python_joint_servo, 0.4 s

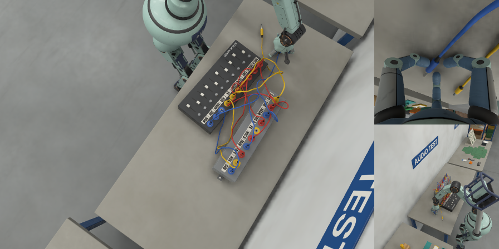R joints -6 35 105 21 35 159, 461 109 853, -3 21 -98, -98 -18 0, 30, tips 0 -23 132, 20 12 132, -20 11 133. Torso joints 277. Base. Camera 433 -694 2143, -11 17 -98, 84 54 0
arm.servo_j([-0.112, 0.612, 1.834, 0.360, 0.602, 2.774])
arm.gripper.move(0.030)
arm.move_thumb(0.000, -0.023, 0.132)
arm.move_index(0.020, 0.012, 0.132)
arm.move_middle(-0.020, 0.011, 0.133)
torso.move(0.277)
base.move(0.000, 0.000, 0.000)

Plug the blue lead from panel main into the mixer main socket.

arm.servo_j([-0.113, 0.616, 1.834, 0.362, 0.598, 2.772])
arm.gripper.move(0.023)
arm.move_thumb(0.000, -0.019, 0.132)
arm.move_index(0.016, 0.010, 0.133)
arm.move_middle(-0.016, 0.009, 0.133)
